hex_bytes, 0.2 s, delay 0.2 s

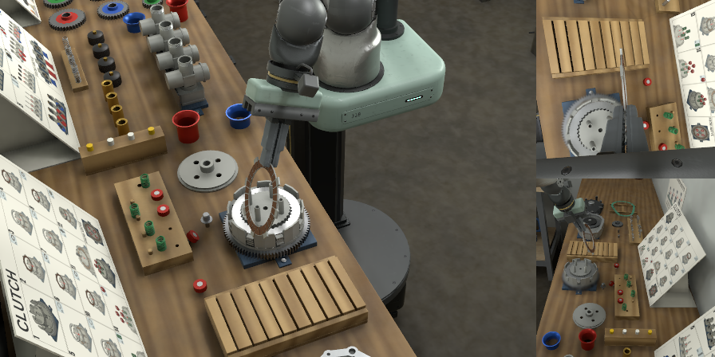R -36 799 903, -25 88 -40, -89 -38 -27, 2. Base. Camera 1024, -3 68 73, 100 5 0

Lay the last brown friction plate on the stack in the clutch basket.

78573D7EF5F678278BFFF800800800
